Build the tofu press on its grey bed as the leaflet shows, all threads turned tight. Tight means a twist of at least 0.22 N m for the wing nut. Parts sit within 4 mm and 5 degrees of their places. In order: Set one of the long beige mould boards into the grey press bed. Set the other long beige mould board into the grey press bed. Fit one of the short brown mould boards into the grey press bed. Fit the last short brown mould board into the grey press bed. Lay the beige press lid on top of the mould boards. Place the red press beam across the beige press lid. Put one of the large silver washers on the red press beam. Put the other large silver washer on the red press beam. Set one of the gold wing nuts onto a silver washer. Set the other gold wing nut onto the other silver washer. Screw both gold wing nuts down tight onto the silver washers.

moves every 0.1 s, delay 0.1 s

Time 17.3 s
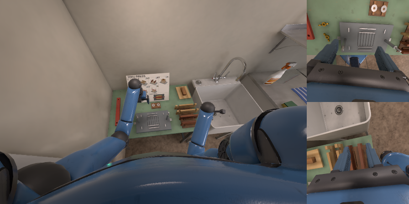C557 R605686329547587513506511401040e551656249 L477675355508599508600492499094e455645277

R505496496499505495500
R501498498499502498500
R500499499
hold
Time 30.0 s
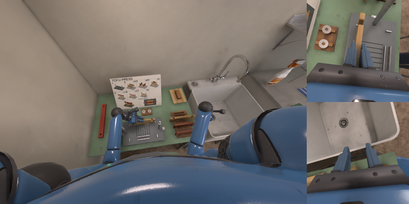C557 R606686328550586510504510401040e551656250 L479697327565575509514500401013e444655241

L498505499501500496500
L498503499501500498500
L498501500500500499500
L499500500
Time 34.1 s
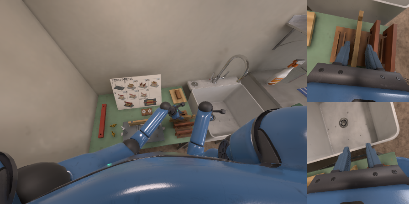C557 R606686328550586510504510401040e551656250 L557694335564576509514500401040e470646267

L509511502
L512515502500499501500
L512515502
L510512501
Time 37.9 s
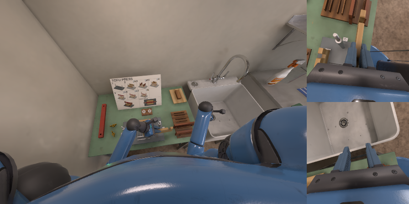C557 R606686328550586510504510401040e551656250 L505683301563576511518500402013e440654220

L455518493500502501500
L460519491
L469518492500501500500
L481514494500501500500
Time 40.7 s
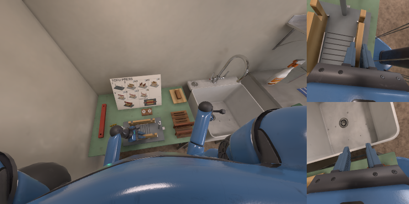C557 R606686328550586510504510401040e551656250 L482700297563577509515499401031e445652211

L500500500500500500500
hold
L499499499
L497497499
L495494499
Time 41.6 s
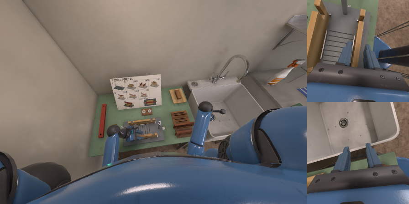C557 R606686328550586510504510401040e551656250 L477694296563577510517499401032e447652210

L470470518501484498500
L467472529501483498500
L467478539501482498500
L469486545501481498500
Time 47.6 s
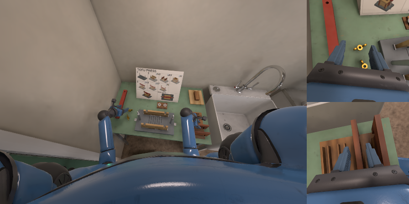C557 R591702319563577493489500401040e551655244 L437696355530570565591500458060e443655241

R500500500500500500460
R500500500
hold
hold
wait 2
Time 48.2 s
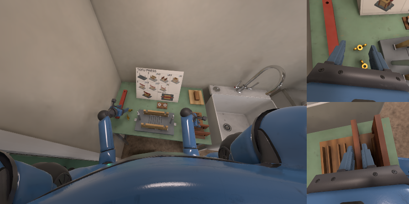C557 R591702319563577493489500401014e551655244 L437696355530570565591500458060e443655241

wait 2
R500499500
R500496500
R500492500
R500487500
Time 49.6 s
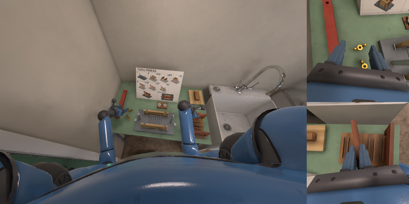C557 R579682337562577513521499402013e551656252 L437696355530570565591500458060e443655241

R463486529501482500500
R460488525500482500500
R457490521500483500500
R454492517500483500500
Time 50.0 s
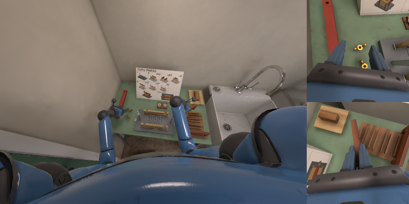C557 R561677348557577530547500412013e550655258 L437696355530570565591500458060e443655241

R453493513500482501500
R452494508500482501500
R451495504501482501500
R450496500501482500500
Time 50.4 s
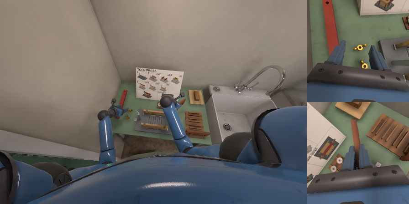C557 R543675352548577542566500425013e547655259 L437696355530570565591500458060e443655241

R450497496500483500500
R449498492500483501500
R449499490500482501500
R450500487500482500500
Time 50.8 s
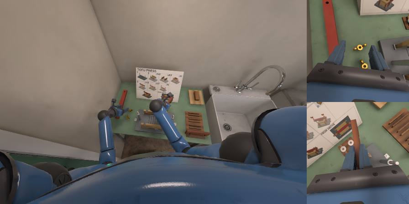C557 R520673350535577554584501445013e546655258 L437696355530570565591500458060e443655241

R451501484500482500500
R452502482500482500500
R453503481499483501500
R456505481499484501500
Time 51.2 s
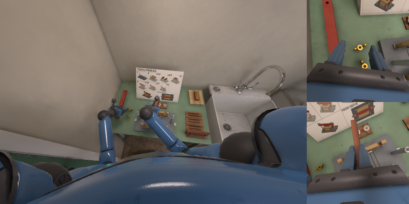C557 R496674342517577562596500473013e544655257 L437696355530570565591500458060e443655241

R463507483500486500500
R476509489500490500500
R488509494500494501500
R496505498
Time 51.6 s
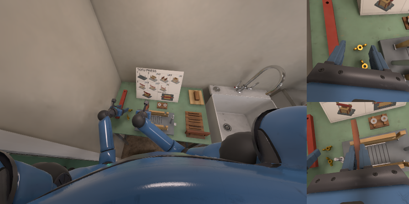C557 R485677336508577564599500488013e544655256 L437696355530570565591499458060e443655241

hold
hold
hold
R500506499500500499500
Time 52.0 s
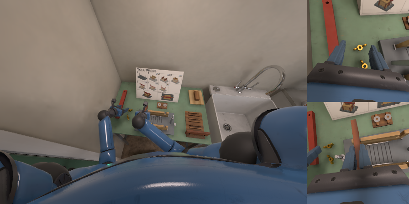C557 R484678336506577564599501489013e544655256 L437696355530570565591500458060e443655241

R500513499
R500520500500500499500
R500523500
R501520500
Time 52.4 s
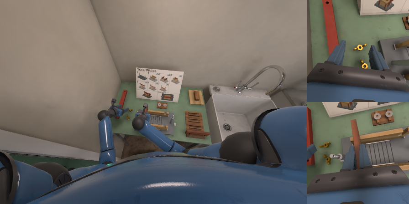C557 R484686336508577564599499489013e545655256 L437696355530570565591500458060e443655241

R500514500
R500511499
R500510499
R500514500
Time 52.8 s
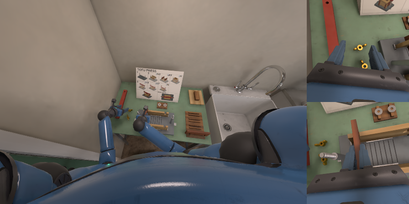C557 R484692336508577564599499489013e546655255 L437696355530570565591500458060e443655241

R500518500
R501516500
R501511499
R500505499
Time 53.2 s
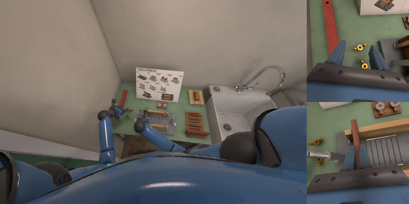C557 R484699336507577564599500489013e546655255 L437696355530570565591499458060e443655241

hold
R500500500
hold
R500500500501500500515
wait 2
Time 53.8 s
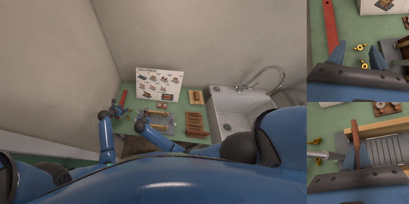C557 R484699336507577564599500489018e546655255 L437696355530570565591500458060e443655241

hold
hold
R500497498
R499494495
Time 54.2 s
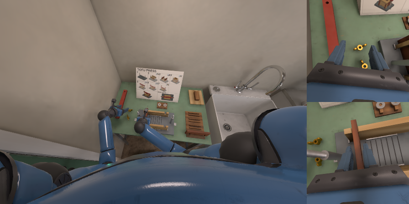C557 R484699336507576564599500489028e547655255 L437696355530570565591499458060e443655241

R499490491
R500486488499501500500
R502481484499504500500
R506477480499508500512
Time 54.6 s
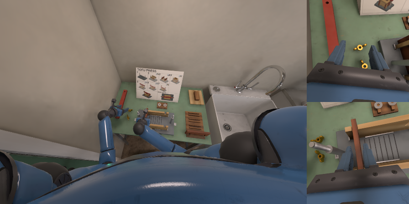C557 R484693331509577563599500486028e548656254 L437696355530570565591500458060e443655241

R518479479498512500500
R530483480498517500500
R544488481498522501500
R554493483498525501500
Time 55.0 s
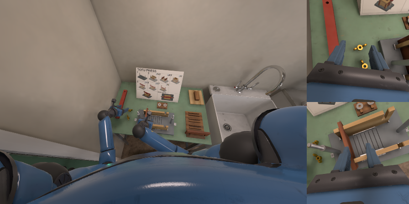C557 R497685322523579557593500463040e552656251 L437696355530570565591499458060e443655241

R559499485498526500500
R561503487499526500500
R561505489499526500500
R560506489500526500500
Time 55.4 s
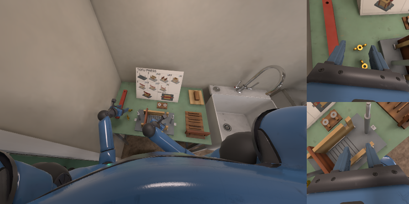C557 R522686316541580543572500431040e561655244 L437696355530570565591500458060e443655241

R560507489500527499500
R560507489500527499500
R560507489501526498500
R559507489501526497500
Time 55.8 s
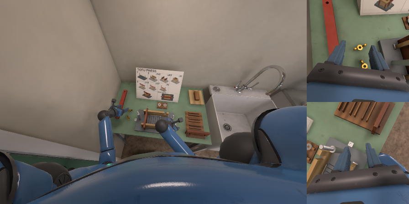C557 R548689311555580524539500408040e564653235 L437696355530570565591499458060e443655241

R559508489501526497500
R558508489501525497500
R552506490500523497500
R543505492500519497500
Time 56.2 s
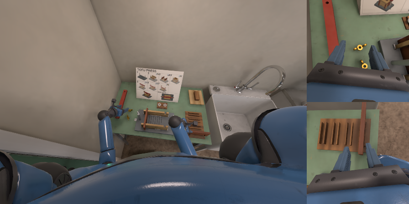C557 R573692307563578502503500400040e558653229 L437696355530570565591500458060e443655241

R531504495500513498500
R519503497500508498500
R509501498500504499500
R503500499
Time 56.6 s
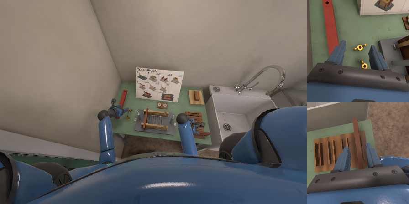C557 R582693305564577492489500401040e554653230 L437696355530570565591500458060e443655241

hold
hold
R504505501
R508511500
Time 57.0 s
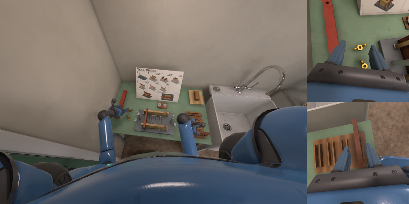C557 R583694305564576493489500401040e554653230 L437696355530570565591500458060e443655241

R511515499
R513516499
R513514499
R510511498
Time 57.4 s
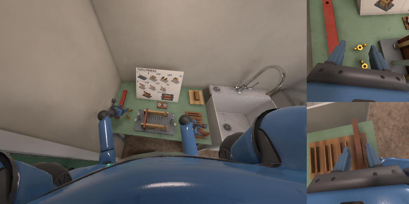C557 R588701305564577492489500401040e552653229 L437696355530570565591500458060e443655241

R505506499
hold
hold
R499499500501500500460
hold
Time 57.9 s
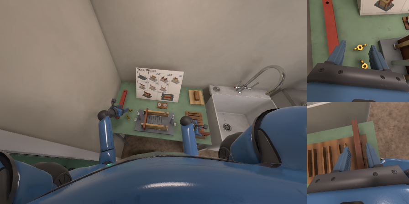C557 R590702305564577493489500401040e551653229 L437696355530570565591500458060e443655241

R500500499
hold
hold
hold
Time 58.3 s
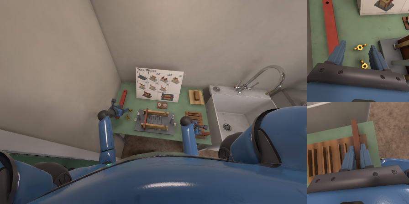C557 R589702305564577493489501401014e551653229 L437696355530570565591500458060e443655241

R500499500
R500496500
R500492500
R500487500
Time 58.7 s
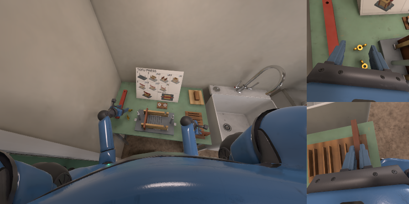C557 R589701305564577493489501401013e551653229 L437696355530570565591500458060e443655241

R500481501500499500500
R499472504500494499500
R497465507499489499500
R493463514500485500500
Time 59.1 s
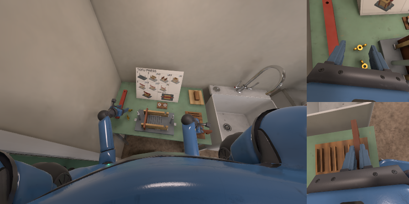C557 R589689306565576499498500400013e552652227 L437696355530570565591500458060e443655241

R489463520500483500500
R485465525500482500500
R481468527500481500500
R478472528500481500500
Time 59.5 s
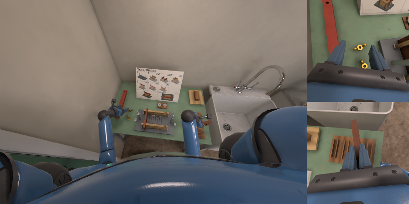C557 R581672318562577519529500404013e553653231 L437696355530570565591500458060e443655241

R476475529500482500500
R473477527500482500500
R469478526500481500500
R466480524500481500500
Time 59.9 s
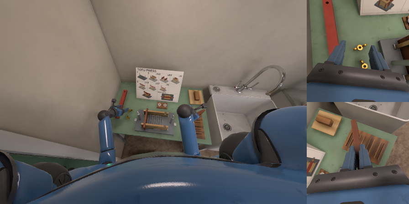C557 R570664328555576533551500414013e554655240 L437696355530570565591500458060e443655241

R463482521500482500500
R461486516500482500500
R459488512500481500500
R457491507500481500500
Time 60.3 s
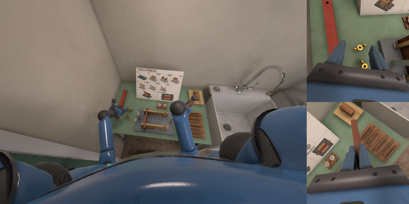C557 R553657336544576547573499432013e553655247 L437696355530570565591500458060e443655241

R455496501500482500500
R456504496500482501500
R459513493500481501500
R465523491500481501500
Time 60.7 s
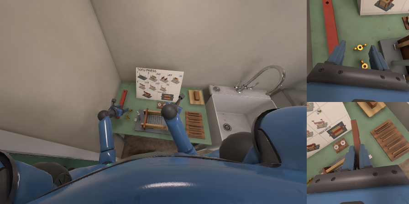C557 R534658335530576557589499455013e556655246 L437696355530570565591499458060e443655241

R472531492500481500500
R482538494500482500500
R489539496500483501500
R494531498500487501500
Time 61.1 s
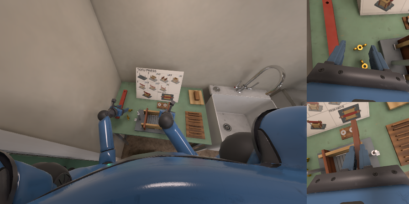C557 R524673333513576563598499481013e564653236 L437696355530570565591500458060e443655241

R498520499500492500500
R500510499500496500500
hold
hold
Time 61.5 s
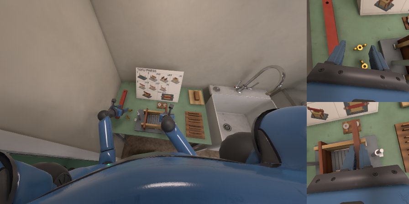C557 R524679332508576564599499489013e566652232 L437696355530570565591500458060e443655241

hold
R500506499500500501500
R500513498
R500520498
R500523498
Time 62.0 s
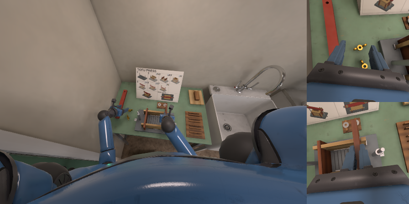C557 R523684332507576564599500489013e567652231 L437696355530570565591500458060e443655241

R500519499
R499513500
R500511500
R500510500
